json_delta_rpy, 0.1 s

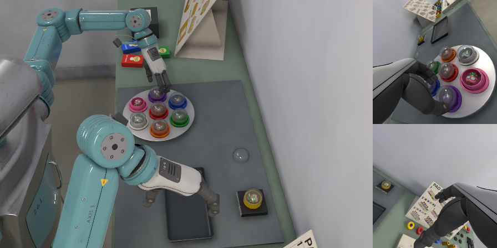R 541 -171 1231, 0 0 -100, 100 0 0, 96, tips 15 -12 123, 21 106 124, 4 106 125. L 410 457 931, 0 0 -100, -65 76 0, 58, tips 15 -10 124, 21 -84 125, 4 -83 125. Base. Camera 581 -563 1896, -5 66 -75, 100 6 0

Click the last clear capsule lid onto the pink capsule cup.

{"left": {"position": {"x": 12.1, "y": -9.7, "z": 2.6}, "rotation": {"roll": 0.0, "pitch": 0.0, "yaw": 0.1}, "grip": 0.63}}
